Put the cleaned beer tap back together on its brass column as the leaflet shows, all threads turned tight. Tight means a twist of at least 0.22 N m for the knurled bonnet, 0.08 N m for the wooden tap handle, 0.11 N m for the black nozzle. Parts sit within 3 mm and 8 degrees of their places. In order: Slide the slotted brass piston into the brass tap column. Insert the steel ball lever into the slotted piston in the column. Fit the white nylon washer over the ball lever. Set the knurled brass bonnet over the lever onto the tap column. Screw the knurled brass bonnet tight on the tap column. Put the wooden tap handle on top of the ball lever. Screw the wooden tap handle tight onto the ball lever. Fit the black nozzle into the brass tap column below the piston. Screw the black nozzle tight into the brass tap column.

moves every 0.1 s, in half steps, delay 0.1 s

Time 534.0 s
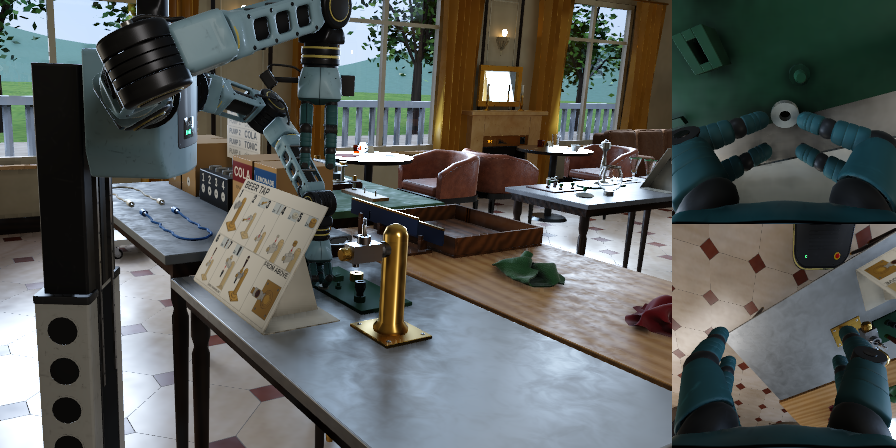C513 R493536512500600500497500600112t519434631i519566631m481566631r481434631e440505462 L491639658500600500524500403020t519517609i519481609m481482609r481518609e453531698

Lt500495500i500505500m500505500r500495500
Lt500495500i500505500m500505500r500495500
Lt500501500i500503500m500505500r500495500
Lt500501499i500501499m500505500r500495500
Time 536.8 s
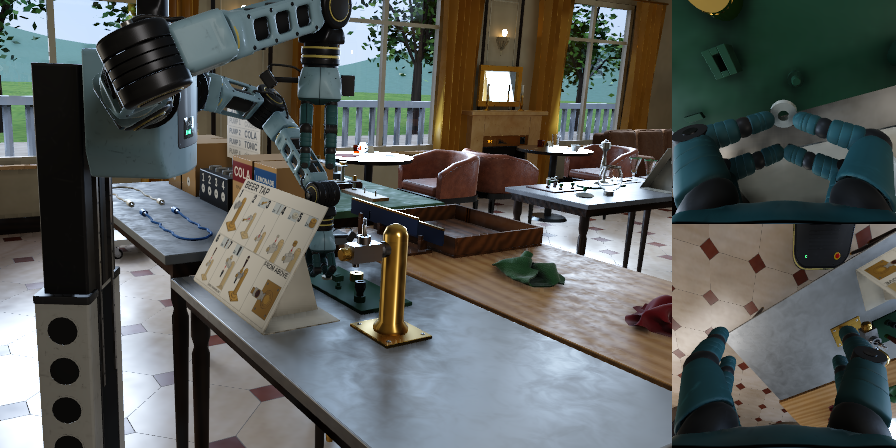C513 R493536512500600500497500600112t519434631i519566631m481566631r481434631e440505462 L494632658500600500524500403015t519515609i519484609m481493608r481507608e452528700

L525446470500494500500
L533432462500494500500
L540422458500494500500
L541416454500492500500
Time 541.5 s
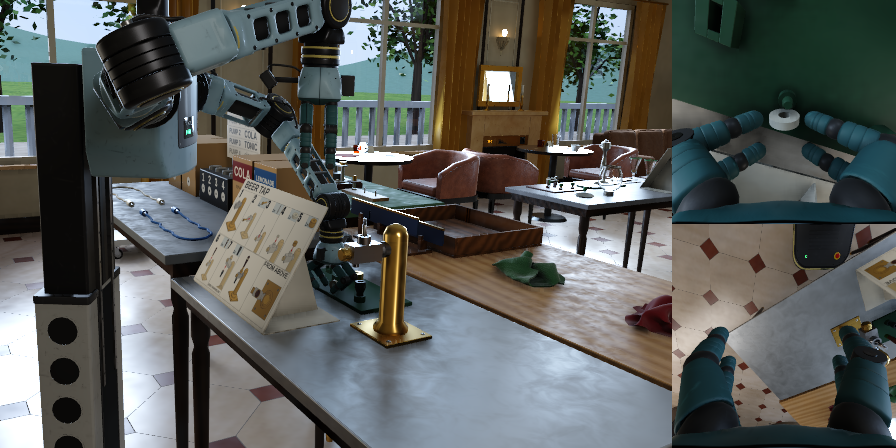C513 R493536512500600500497500600112t519434631i519566631m481566631r481434631e439504462 L500639653500600500579500439035t519525610i519474610m481474610r481526610e458534693

Lt500497499
Lt500494499i500503499m500506499r500494499
Li500506499
Lt500495500m500505500r500495500
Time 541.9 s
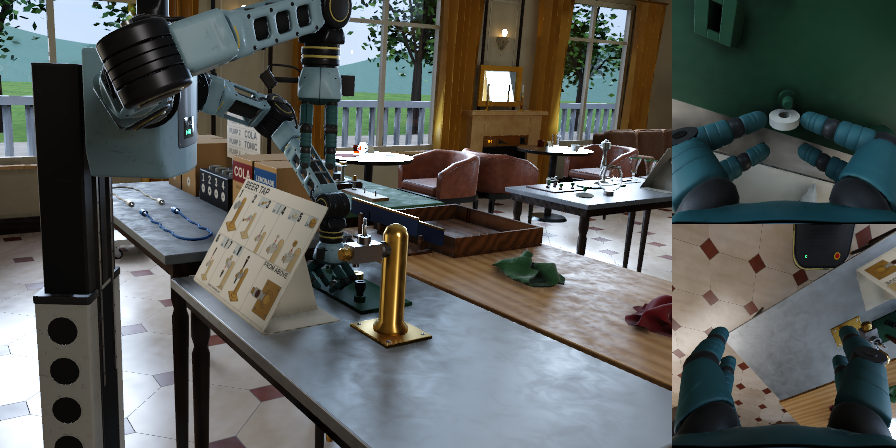C513 R493536512500600500497500600112t519434631i519566631m481566631r481434631e439504462 L500639653500600500579500439025t519519609i519479609m481480609r481520609e458534693

Lt500495500i500505500m500505500r500495500
Lt500501500i500499500m500505500r500495500
Lt500501500m500505500r500495500
Lt500501499i500500499m500505500r500495500
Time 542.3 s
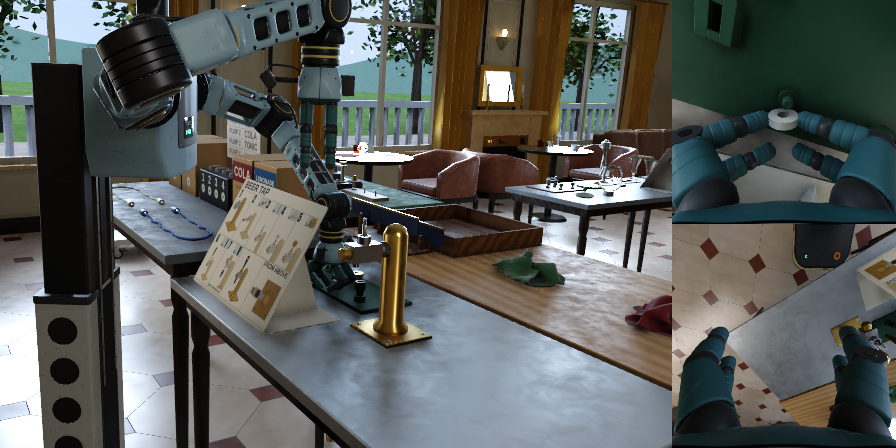C513 R493536512500600500497500600112t519434631i519566631m481566631r481434631e439504462 L500639653500600500579500439023t519519610i519480610m481486609r481514609e458534693

Lm500505500r500495500
Lm500505500r500495500
Lm500505500r500495500
Lm500505500r500495500
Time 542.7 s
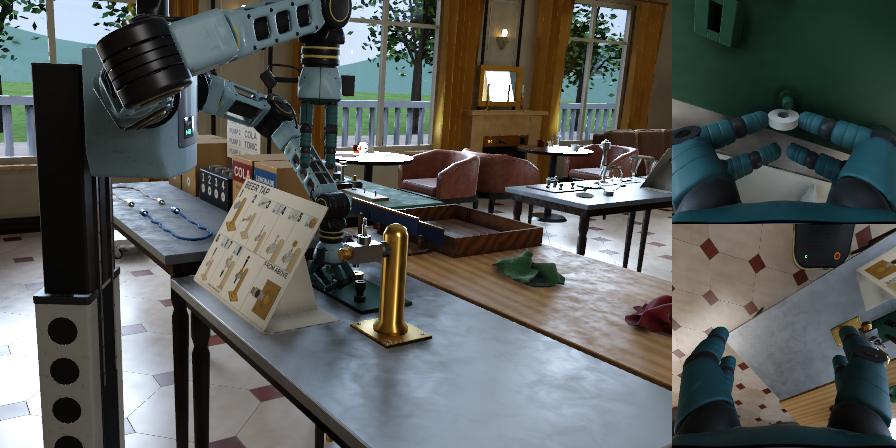C513 R493536512500600500497500600112t519434631i519566631m481566631r481434631e439504462 L500639653500600500579500439023t519519609i519480609m481492609r481508609e458534693

Lm500501500r500499500
Lt500498499i500504498m500501498r500498498
Lt500497498i500505497m500502497r500498497
hold
Lt500497499i500504498m500503498r500497498
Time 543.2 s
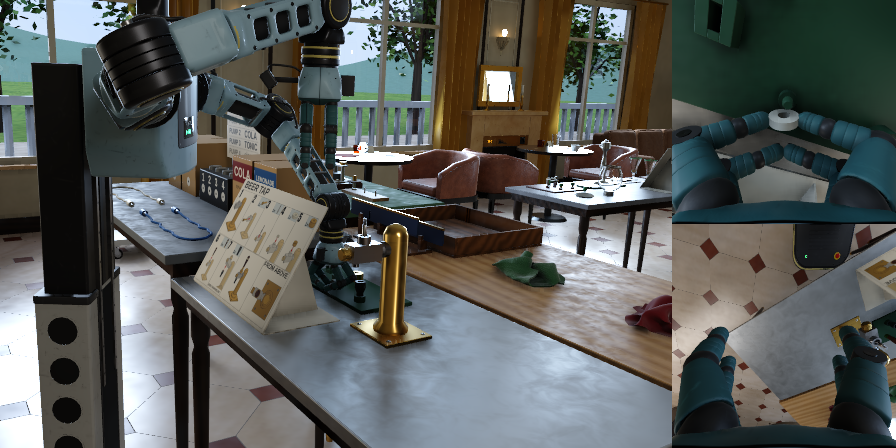C513 R493536512500600500497500600112t519434631i519566631m481566631r481434631e439504462 L500639653500600500579500439021t519518608i519481608m481493608r481507608e458534693

hold
hold
L498488501
L498478501
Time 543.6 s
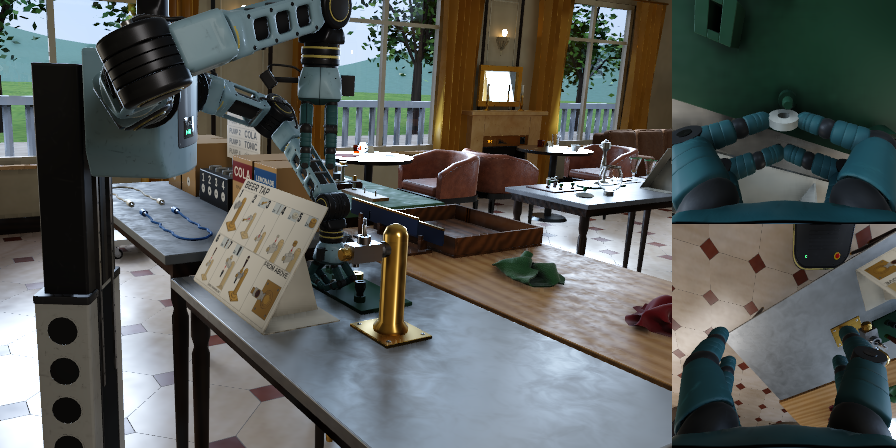C513 R493536512500600500497500600112t519434631i519566631m481566631r481434631e439504462 L500639653500600500579500439020t519518609i519481608m481494608r481506608e458534693

L497472505500502500500
L494474508500504500500
L488482516500510500500
L483490523500516500500
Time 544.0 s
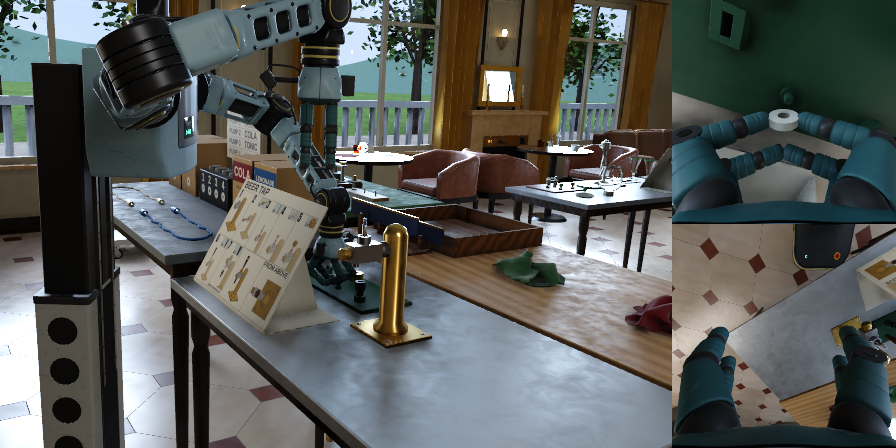C513 R493536512500600500497500600112t519434631i519566631m481566631r481434631e439504462 L499635653500600500578500438020t519518609i519481608m481494608r481506608e456531695

L481496530500520500500
L478500533500522500500
L480500532501522502500
L482500534501522502500
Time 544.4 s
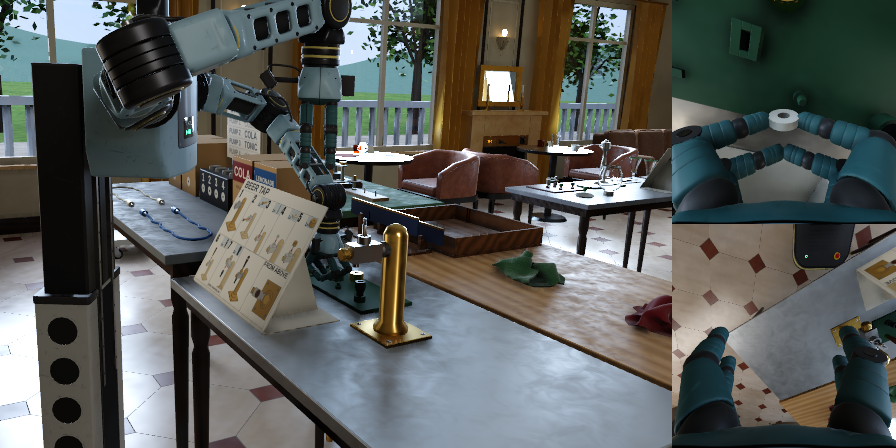C513 R493536512500600500497500600112t519434631i519566631m481566631r481434631e439504462 L496634658500600500571500430020t519518609i519481608m481494608r481506608e453530699

L489500536500522500500
L494500539500522500500
L501500541502520499500
L505498542502520499500
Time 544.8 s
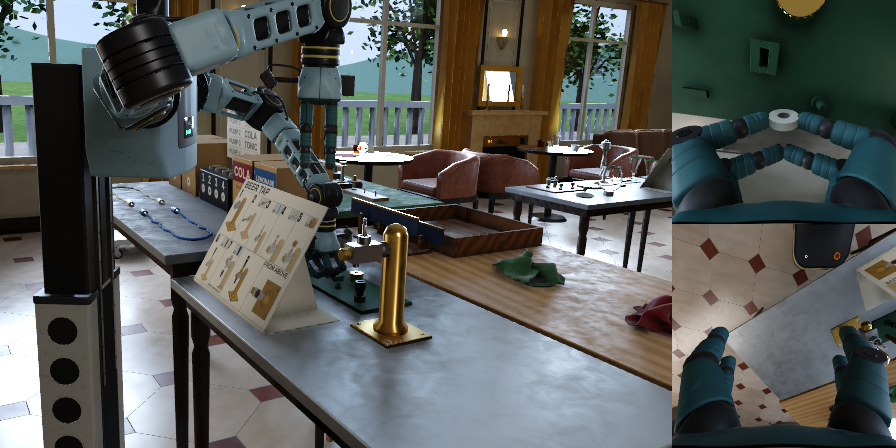C513 R493536512500600500497500600112t519434631i519566631m481566631r481434631e439504462 L495635664500600500562500421020t519518609i519481608m481494608r481506608e450529701

L506498538502518499500
L506498529500514500500
L503500520
L501500512500504500500
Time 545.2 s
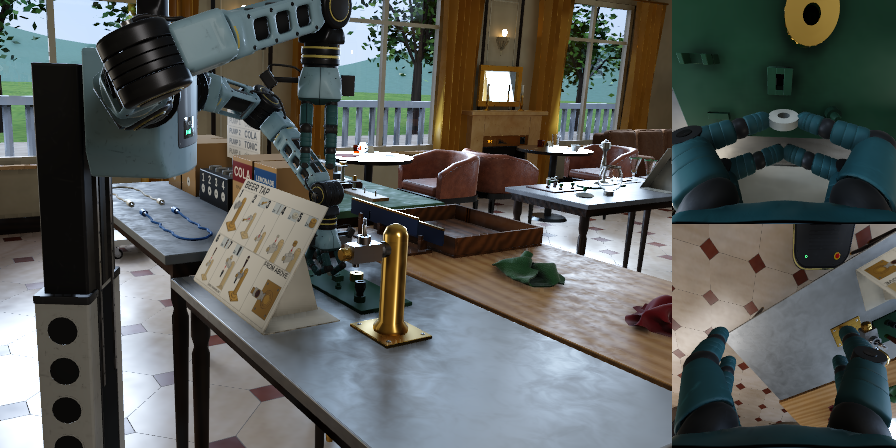C513 R493536512500600500497500600112t519434631i519566631m481566631r481434631e439504462 L496634670500600500553500415020t519518609i519481608m481494608r481506608e448529702

hold
hold
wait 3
L502504499499502498500
L504508501
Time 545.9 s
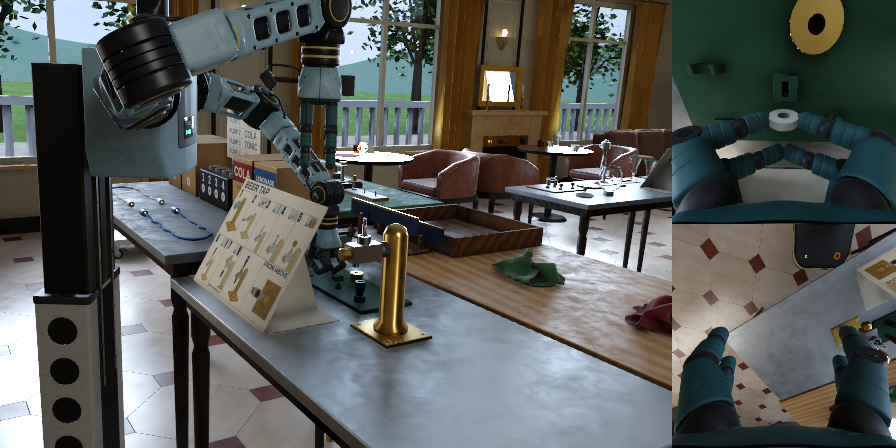C513 R493536512500600500497500600112t519434631i519566631m481566631r481434631e439504462 L496635671500600500553500415020t519518609i519481608m481494608r481506608e448529702

L507508502
L507504504e512498492
L508500506
L508498508
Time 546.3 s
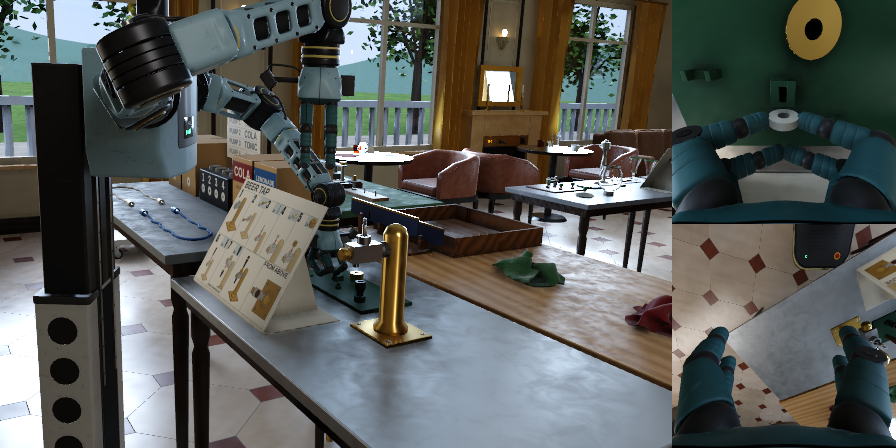C513 R493536512500600500497500600112t519434631i519566631m481566631r481434631e439504462 L498636671500600500552500415020t519518609i519481608m481494608r481506608e449529701

L510500506
L510502506t500497498i500503500
hold
L503500503
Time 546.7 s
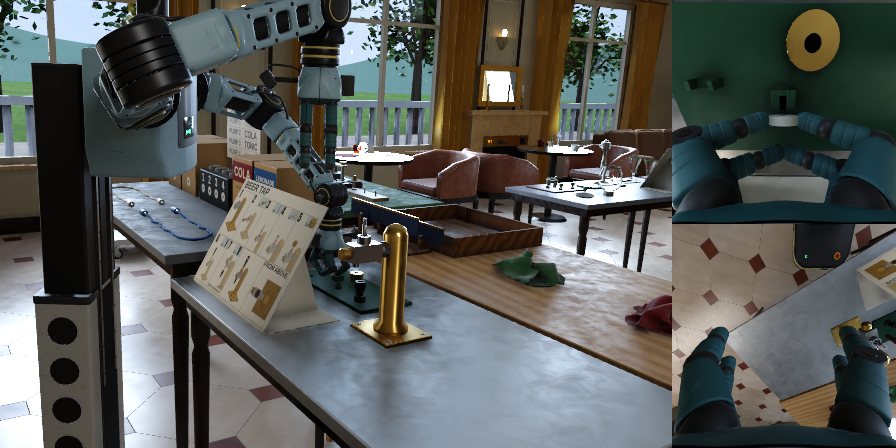C513 R493536512500600500497500600112t519434631i519566631m481566631r481434631e439504462 L499636672500600500552500415020t519517608i519481609m481494608r481506608e450529700

Li500504498
hold
hold
L501502502
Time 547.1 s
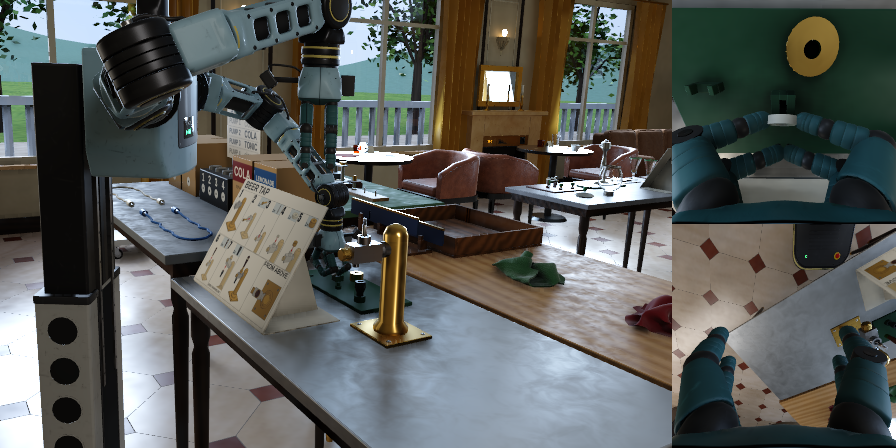C513 R493536512500600500497500600112t519434631i519566631m481566631r481434631e439504462 L500636673500600500552500415020t519517608i519481609m481494608r481506608e450529700

L503504503498500501500
L505506505
L503506505
L503508503
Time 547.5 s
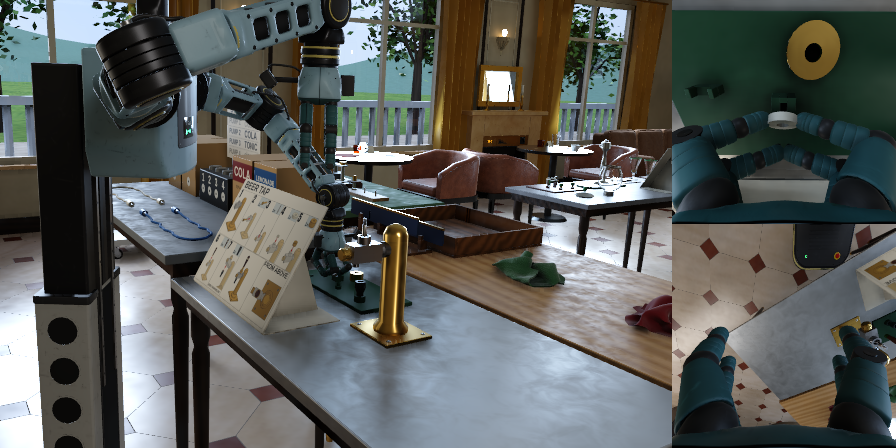C513 R493536512500600500497500600112t519434631i519566631m481566631r481434631e439504462 L500637673500600500552500415020t519517608i519481609m481494608r481506608e451530700

L501508502
hold
hold
L498502501
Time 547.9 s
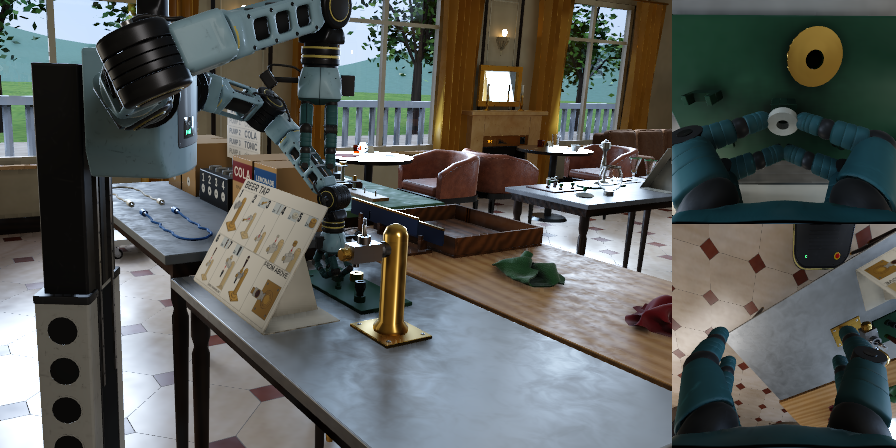C513 R493536512500600500497500600112t519434631i519566631m481566631r481434631e439504462 L501638674500600499552499415020t519517608i519481609m481494608r481506608e451530700

Lt500498500i500505498
hold
hold
hold
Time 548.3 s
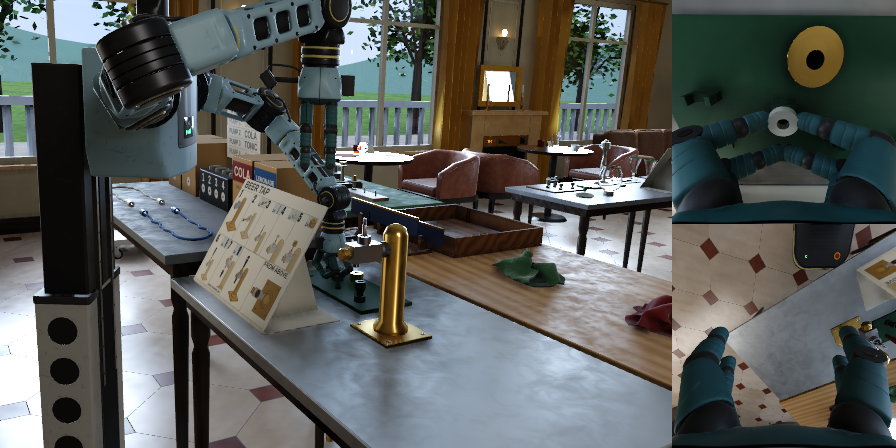C513 R493536512500600500497500600112t519434631i519566631m481566631r481434631e439504462 L501638674500600500552500415020t519517609i519481609m481494608r481506608e451530699

hold
L498490499
L499478496
L505458480
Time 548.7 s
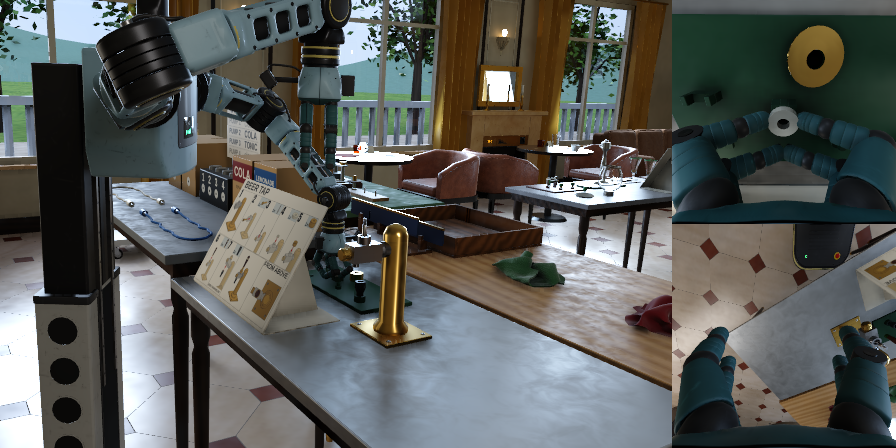C513 R493536512500600500497500600112t519434631i519566631m481566631r481434631e439504462 L501637673500600500552500415020t519517609i519481609m481494608r481506608e451530700

L512440460
L519422439
L523410423
L527404414
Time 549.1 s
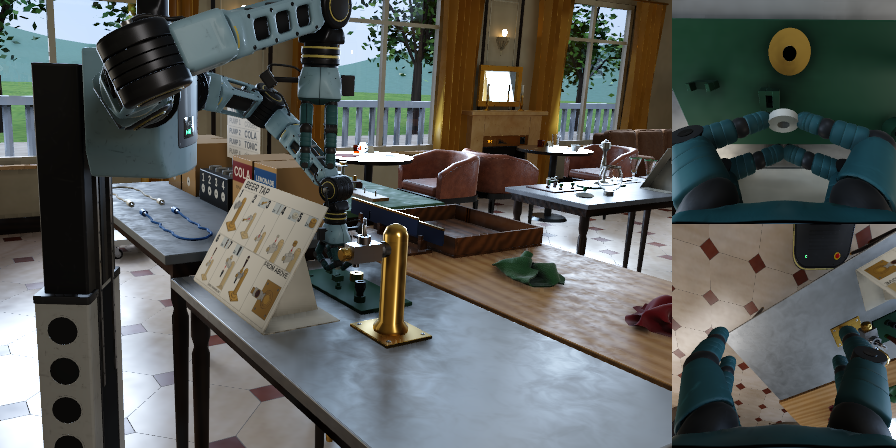C513 R493536512500600500497500600112t519434631i519566631m481566631r481434631e439504462 L503628667500600500552499415020t519518609i519481610m481494608r481506608e452526700

L527402410
L527400408e544464470
L527400408e544466465
L526402406e547464460
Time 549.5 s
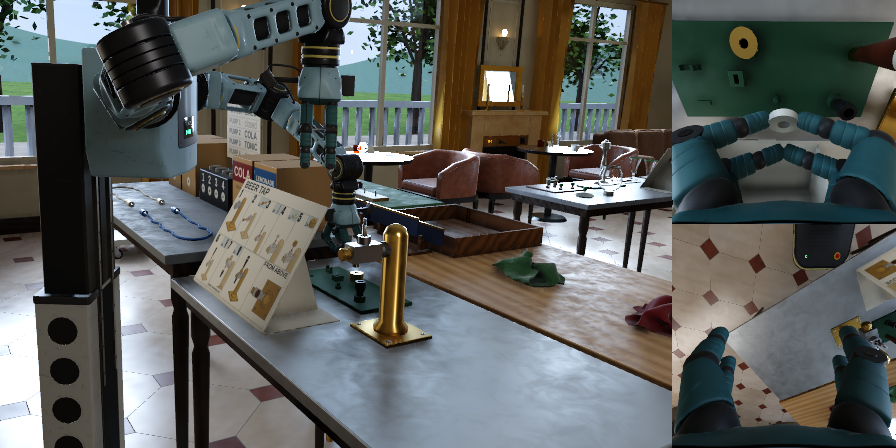C513 R493536512500600500497500600112t519434631i519566631m481566631r481434631e440505462 L508612652501600500552499415020t519518609i519481609m481494608r481506608e457520697

L524404404
L521408401
L520410397
L516416392
